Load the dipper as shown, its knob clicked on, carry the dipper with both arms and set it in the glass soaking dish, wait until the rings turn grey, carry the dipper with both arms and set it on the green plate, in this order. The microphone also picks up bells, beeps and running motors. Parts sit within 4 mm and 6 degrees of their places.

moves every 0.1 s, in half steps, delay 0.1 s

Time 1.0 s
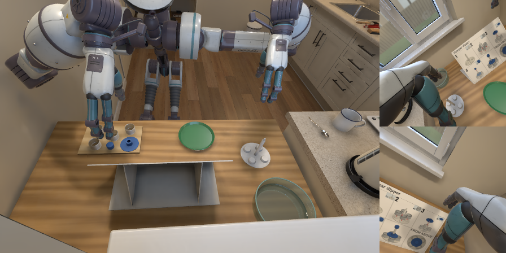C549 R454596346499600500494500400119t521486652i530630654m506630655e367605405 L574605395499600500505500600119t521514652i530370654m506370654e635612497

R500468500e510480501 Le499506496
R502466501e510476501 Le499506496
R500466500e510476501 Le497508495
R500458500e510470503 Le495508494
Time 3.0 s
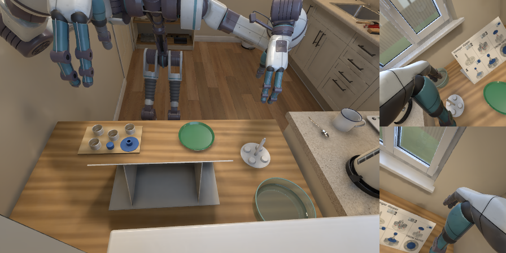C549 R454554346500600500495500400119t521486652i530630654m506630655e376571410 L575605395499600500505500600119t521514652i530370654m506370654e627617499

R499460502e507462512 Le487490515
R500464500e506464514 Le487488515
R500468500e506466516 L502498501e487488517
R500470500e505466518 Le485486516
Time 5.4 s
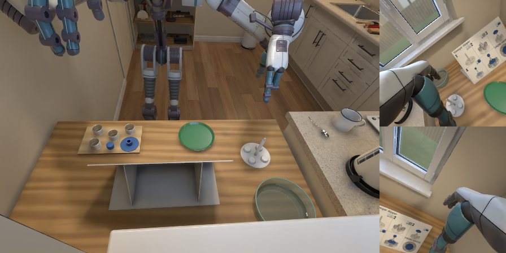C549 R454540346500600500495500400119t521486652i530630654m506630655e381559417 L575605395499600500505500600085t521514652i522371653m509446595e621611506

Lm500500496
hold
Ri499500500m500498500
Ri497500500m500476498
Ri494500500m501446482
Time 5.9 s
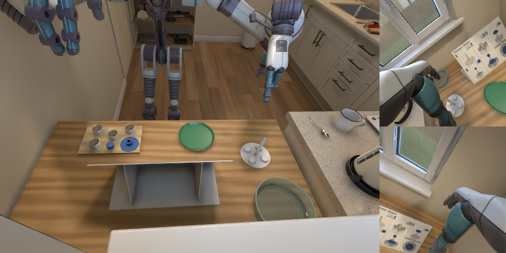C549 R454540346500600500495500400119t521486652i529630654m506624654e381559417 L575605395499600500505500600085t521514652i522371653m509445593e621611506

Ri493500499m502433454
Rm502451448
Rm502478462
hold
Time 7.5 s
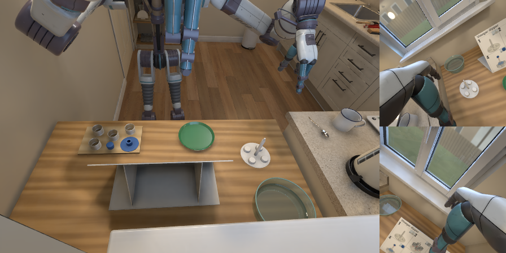C549 R508540334499600500521500402083t521486652i522625654m509555593e418559384 L611605414499600500478500598085t521514652i522371653m509445593e626611534

R496494507500500500500 B514502535
R493498503 B506501517
hold
hold
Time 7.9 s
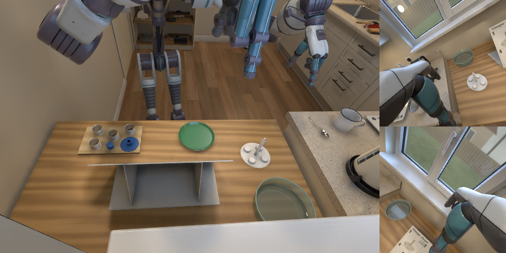C549 R522540334499600500528501404083t521486652i522625654m509555593e429558377 L619605420499600500472500596085t521514652i522371653m509445593e626611541

hold
hold
hold
hold
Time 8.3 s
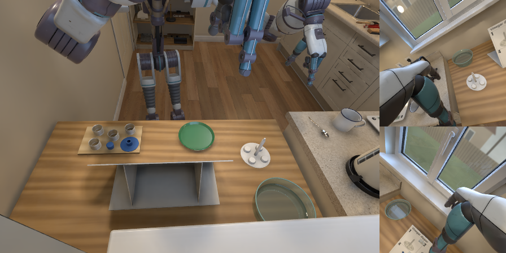C549 R521540335499600500527500404083t521486652i522625654m509555593e429559377 L619605420499600500472500596085t521514652i522371653m509445593e627611541

hold
hold
hold
hold
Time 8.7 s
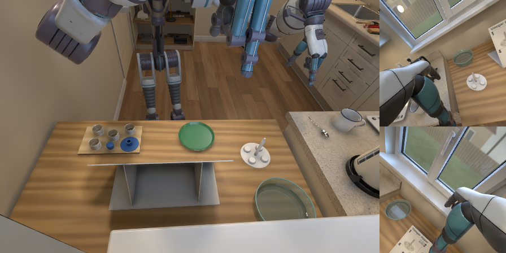C549 R521540335499600500527500404083t521486652i522625654m509555593e429558377 L619604420499600500472500596085t521514652i522371653m509445593e627611541

hold
hold
hold
hold
hold
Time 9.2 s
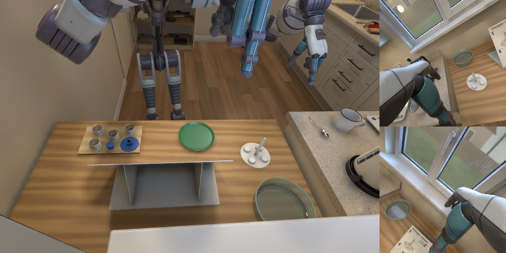C549 R521540334499600500527500404083t521486652i522625654m509555593e429558377 L619604420499600500472500596085t521514652i522371653m509445593e627611541

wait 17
E496502
E477509
E452519
E432527
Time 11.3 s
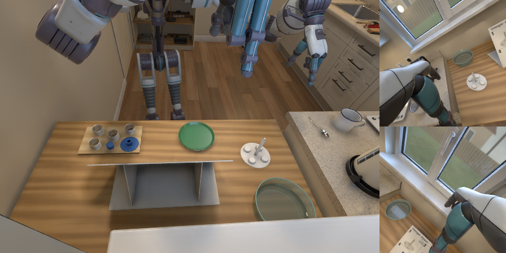C549 R521540334499600500527500404083t521486652i522625654m509555593e429558377 L619605420499600500472500596085t521514652i522371653m509445593e627611541

E432527
E453519
hold
hold
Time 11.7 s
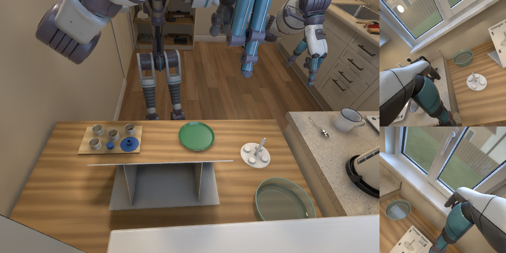C549 R521540334499600500527500404083t521486652i522625654m509555593e429558377 L619605420499600500472500596085t521514652i522371653m509445593e627611541

hold
hold
hold
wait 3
L484506499t500498500i499509502
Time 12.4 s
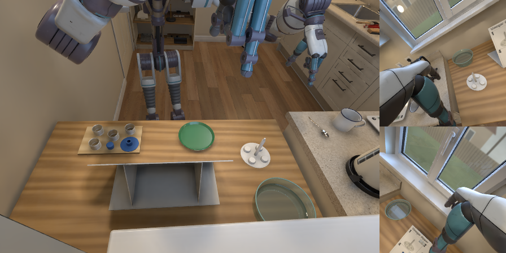C549 R521540334499600500527500404083t521486652i522625654m509555593e429558377 L619605420499600500472500596085t521514652i522371653m509445593e627611541

L461514496t500495501i499512502
L435524493500502500500t500492501i500514501
L417530491500506500500t500491501i500512500
L402536491500514500500t500490500i500511500
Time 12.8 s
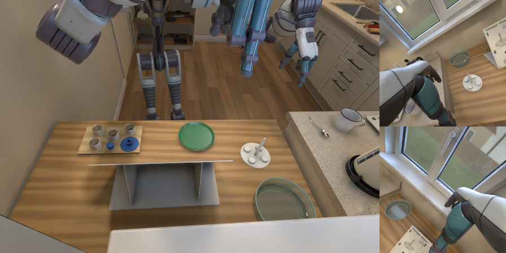C549 R521540334499600500527500404083t521486652i522625654m509555593e429558377 L607609419500600500474500596069t522506653i522387654m509445593e626613539

L397538489500522500500t500489500i500506500
L395538488500528500500t500489500i500506500e485530474
L394538490499532502500t500494500
L394538490499536502500t500492500i501510500m500500499
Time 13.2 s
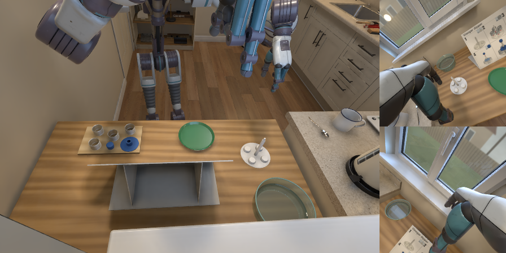C549 R521539334499600500527500404083t521486652i522625654m509555593e429558377 L585616417500600500492500600053t522493653i522395654m509445593e623619534

L397538489501538503500t500499500i500501500m500501500
L399536488501538503500t500497500
L401536488499538502500t499498500m500500501e479536460
L403534489499540502500t500497500e475538459
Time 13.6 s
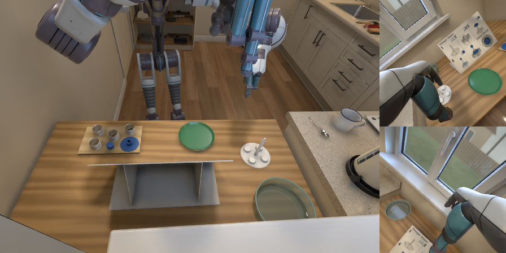C549 R521540334499600500527500404083t521486652i522625654m509555593e429558377 L563624415500600500519500598048t522490653i522396654m509446593e620624527

L405534489499540502500e474536456
L409530491499538502500t500499500e474532454
L409534491501538503500e471534453
L409532489499538502500e467532450
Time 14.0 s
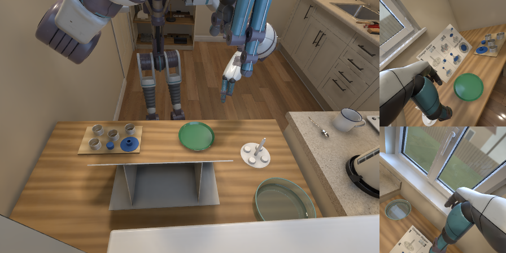C549 R521540335499600500527500404083t521486652i522625654m509555593e429559377 L541632413500600500549500587047t521488653i522396654m509446593e614632517

L409530489499538502500e466530448
L411532491499538502500e464532447
L411532489499538502500e463530445
L411530489499538502500e459528443
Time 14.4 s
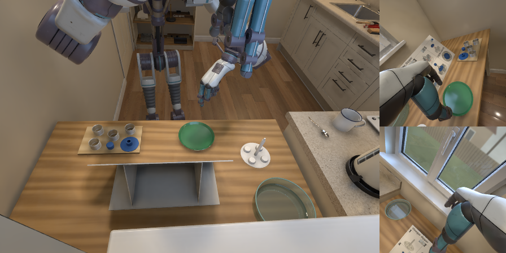C549 R521540334499600500527500404083t521486652i522625654m509555593e429559377 L525637411500600500568500573047t521488653i522396654m509446593e607638505

L409530489502538501500e455526442
L409532491502538501500e453524442
L407530490499538502500e451524441
L407534490499538502500
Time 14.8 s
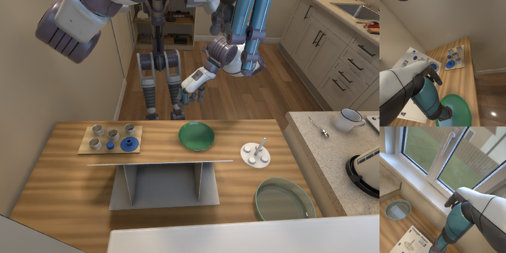C549 R521540334499600500527500404083t521486652i522625654m509555593e429558377 L505644410500600500586499551047t521488653i522396654m509446593e597643492

L407530488499538502500
L405530488499538502500
L401534488499536502500
L397536489500536500500
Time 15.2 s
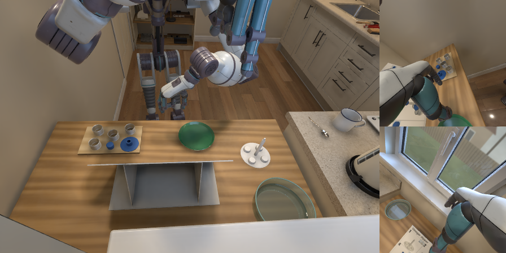C549 R521540334499600500527500404083t521486652i522625654m509555593e429558377 L485651407500600500597500526047t521488653i522396654m509446593e585647479

L395534488500536500500
L393536486499534502500e420514442
L395536486499532502500e418514447
L397536489499526502500
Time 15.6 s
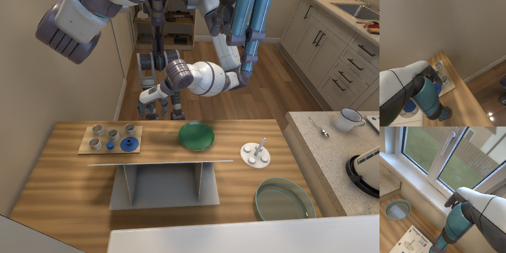C549 R521540334499600500527500404083t521486652i522625654m509555593e429559377 L463659405500600500600500501047t521488653i522396654m509446593e568649466

L401532488499520502500
L411530491
L427526492498504499500
L447520494
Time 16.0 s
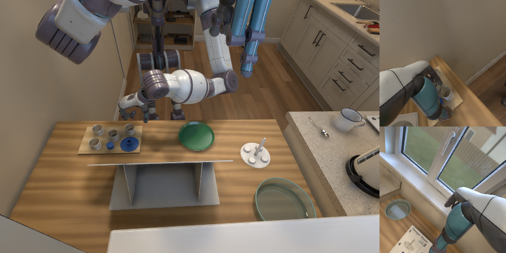C549 R521540334499600500527500404083t521486652i522625654m509555593e429558377 L444665403501600500600499491047t521488653i522396654m509446593e554650459

L466512496499500502500
L484506497
hold
hold
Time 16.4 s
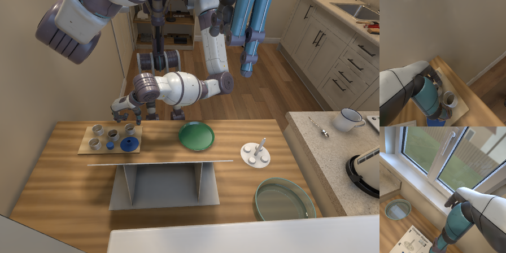C549 R521540334499600500527500404083t521486652i522625654m509555593e429559377 L440666402500600500600500491047t521488653i522396654m509446593e550651458

hold
L500500500
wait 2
L498512499t500496500i500504500
L496524501t500493500i500508500
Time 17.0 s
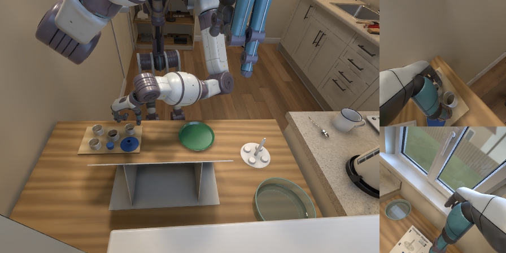C549 R521540334499600500527500404083t521486652i522625654m509555593e429558377 L440667402500600500600500491047t521488653i522396654m509446593e550651458

L494538500t500490500i500511500
L494544500t500489500i500511500
L496544499t500490500i501511500
L498536499t500491500i501510500
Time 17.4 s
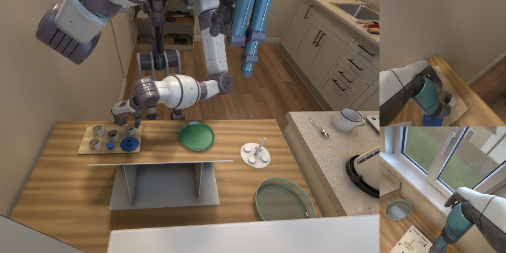C549 R521540334499600500527500404083t521486652i522625654m509555593e429559377 L438676402500600501600500491028t521476653i522410654m509446593e550653461

L500528500t500504500i500504500
L500520500t501500500m500500499
L500512500t501493498i501507498m500500496
Lt501485497i502513497
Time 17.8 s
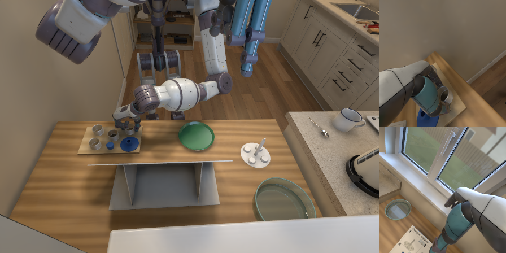C549 R521540334499600500527500404083t521486652i522625654m509555593e429559377 L438680402500600500600500491026t521476653i522413654m509445592e550654462

Lt501485497i502513497m500500496
Lt501484497i502515497m500500496
Lm500500496
Lm500500496
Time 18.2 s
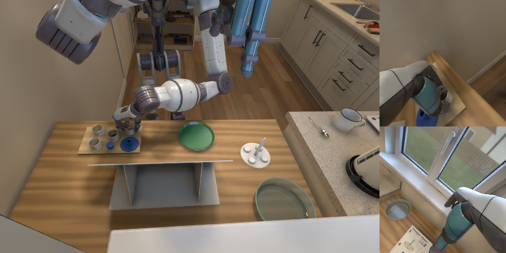C549 R521540334499600500527500404083t521486652i522625654m509555593e429559377 L438680402500600500600500491023t522474653i523414654m509445587e550654462

Lm500500496
hold
Lm500500496
hold
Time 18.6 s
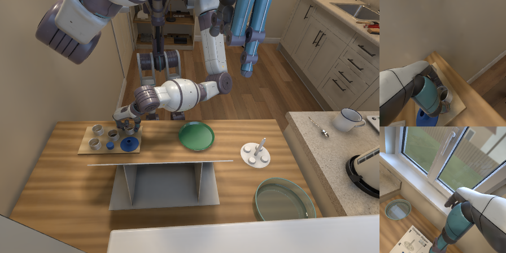C549 R521540334499600500527500404083t521486652i522625654m509555593e429559377 L438680402500600500600500491023t522474653i523414654m509445583e550654462

L500498500m500500497
L500482500m500499498
L502464501
L515442498
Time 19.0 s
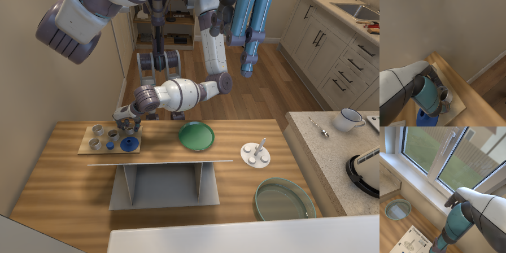C549 R521540334499600500527500404083t521486652i522625654m509555593e429559377 L438678402500600500600500491024t522474653i523414654m509445579e550653461

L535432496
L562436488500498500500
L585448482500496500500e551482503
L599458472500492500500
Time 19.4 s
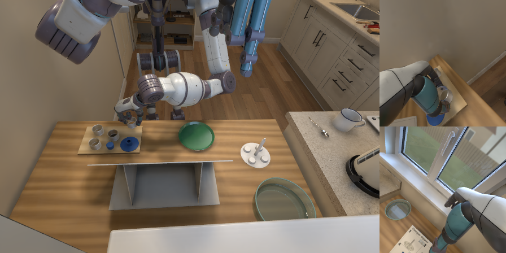C549 R521540334499600500527500404083t521486652i522625654m509555593e429559377 L447665401500600500600500492024t522474653i522414654m509444579e558649460

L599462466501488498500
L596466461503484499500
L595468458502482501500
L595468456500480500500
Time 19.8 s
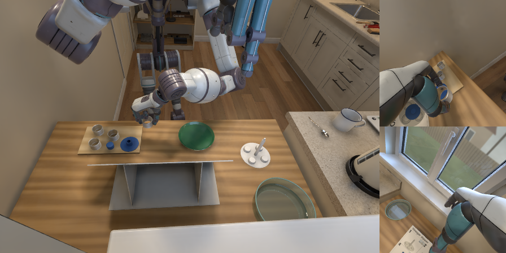C549 R521540334499600500527500404083t521486652i522625654m509555593e429559377 L468657393500600500600500501021t522472652i523417654m509444579e570645462

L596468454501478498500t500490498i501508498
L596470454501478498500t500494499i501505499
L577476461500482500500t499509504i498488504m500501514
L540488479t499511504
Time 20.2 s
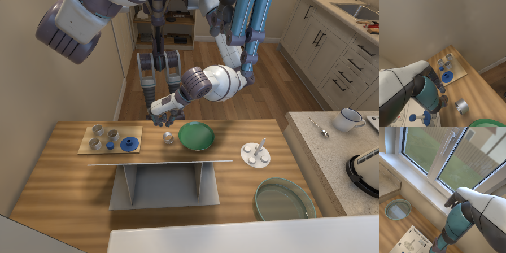C549 R521540334499600500527500404083t521486652i522625654m509555593e429559377 L487651384500600500599500517000t522456650i525431651m509444579e580640464

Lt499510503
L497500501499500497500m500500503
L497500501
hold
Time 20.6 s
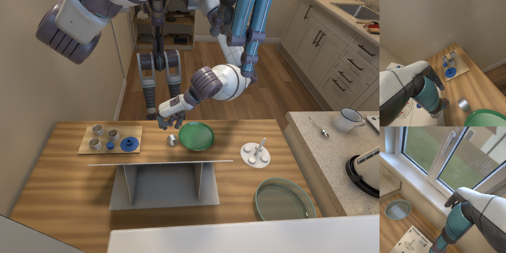C549 R521540334499600500527500404083t521486652i522625654m509555593e429558377 L490650382500600500598500519015t521467653i523417655m509446593e580640464

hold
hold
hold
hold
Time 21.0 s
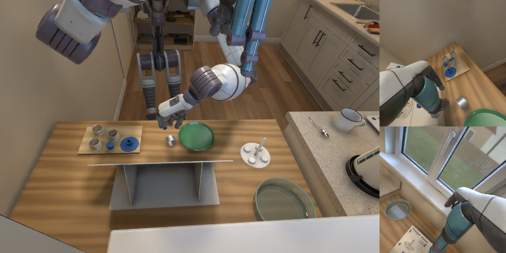C549 R521540334499600500527500404083t521486652i522625654m509555593e429559377 L490650382500600500598500519015t521467653i523417655m509446593e580640464

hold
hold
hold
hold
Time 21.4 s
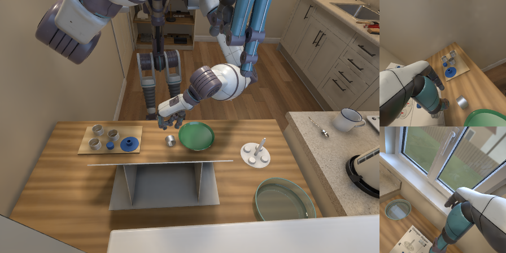C549 R521540334499600500527500404083t521486652i522625654m509555593e429559377 L490650382500600500598500519015t521467653i523417655m509446593e580640464

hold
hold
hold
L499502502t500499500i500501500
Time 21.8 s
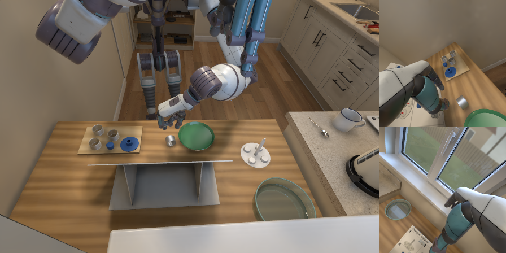C549 R521540334499600500527500404083t521486652i522625654m509555593e429559377 L490650382500600500598500519015t521467653i523417655m509446593e580640464

L498510508496500499500t500503500i499497500
L493518515490498497500t500506500i499494500
L492522520483496495500t500510500i499490500
L490520524473496492500t500511500i499489500
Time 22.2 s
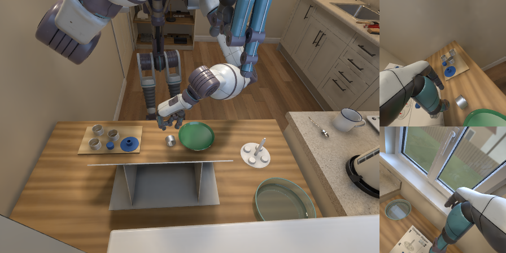C549 R521540334499600500527500404083t521486652i522625654m509555593e429559377 L489653384502600493598499520023t521472653i522412655m509446593e582642468

L490520524468496490500t500511500i499489500
L490520524465496491500t500511500i499489500
L490522524463496491500t500509500i500491500
L493522523464496489500
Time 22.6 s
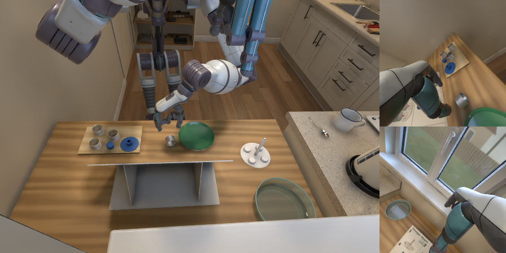C549 R521540334499600500527500404083t521486652i522625654m509555593e429559377 L487657388509595470597498524043t521485653i521398655m509446593e584646479

L492522520464496489500
L492522520464496489500
L491524522464494489500
L493526523463494491500
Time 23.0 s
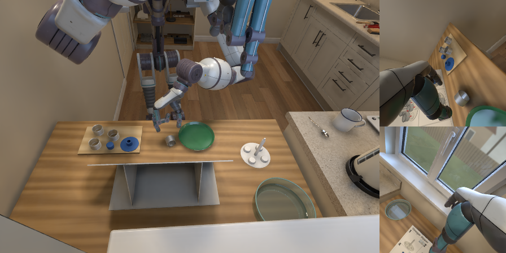C549 R521540334499600500527500404083t521486652i522625654m509555593e429559377 L486661392518583447596497528046t521488653i521396655m509446593e585652491

L493528523463496491500
L493530521464496489500
L492532520464496489500
L493536521466496489500
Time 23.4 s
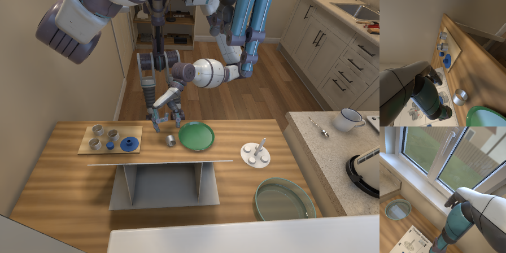C549 R521540335499600500527500404083t521486652i522625654m509555593e429559377 L485666395525566429595499532046t521488653i521396655m509446593e582658508

L493538523469496491500
L493538521475496492500
L495534517485498495500
L498530514492500498500
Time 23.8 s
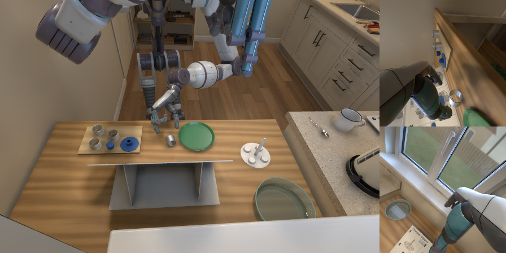C549 R521540335499600500527500404083t521486652i522625654m509555593e429559377 L484672399530551419594500534046t521488653i521396655m509446593e578662523

L500520506
hold
hold
hold
hold
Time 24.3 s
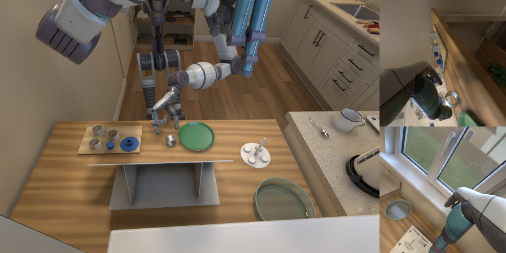C549 R521540334499600500527500404083t521486652i522625654m509555593e429558377 L484675400530550419594500534046t521488653i521396655m509446593e577662525

L504506493t500494500i500501500
L509512484t500491500i500505500
L515520473t500488500i500508500
L514524469t500489500i500510500
L513526471t500490500i500510500
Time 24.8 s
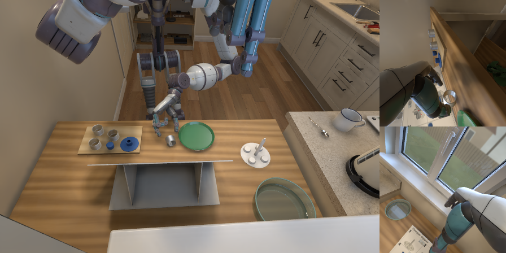C549 R521540335499600500527500404083t521486652i522625654m509555593e429559377 L486678396530550419594500534034t521478653i521402655m509446593e578662523

L510522474t500491500i501511500
L508516481t501498500i501507500
L506512487t501501499i501503499
Lt502495498i501508498m500500499
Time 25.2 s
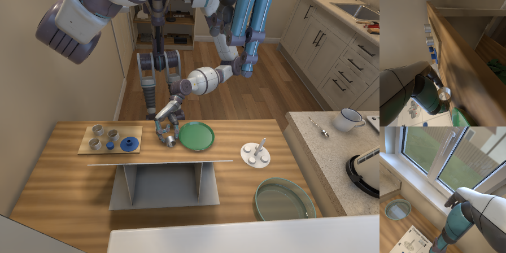C549 R521540335499600500527500404083t521486652i522625654m509555593e429558377 L488681391530550419594500534024t520472654i522410655m509446592e578662521

Lt502487497i502514497m500500496
L500502500t502481497i502516497
Lt502482497m500500496
Lm500500496
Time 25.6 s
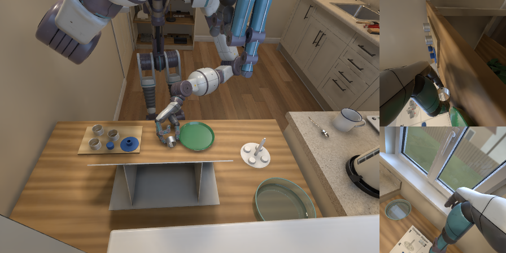C549 R521540334499600500527500404083t521486652i522625654m509555593e429559377 L488682390530550419594500534022t520472653i522412655m509446589e579662521

Lm500500496
Lm500500496
hold
Lt503484497m500500496
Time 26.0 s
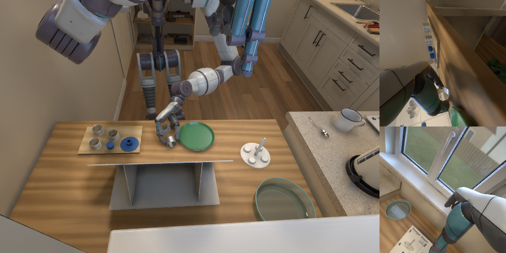C549 R521540334499600500527500404083t521486652i522625654m509555593e429559377 L488682391530550419594500534022t520471653i522412655m509446584e579662521

hold
L498498499
L498482499m500499498
L503462499t503486497i502513497m500499498
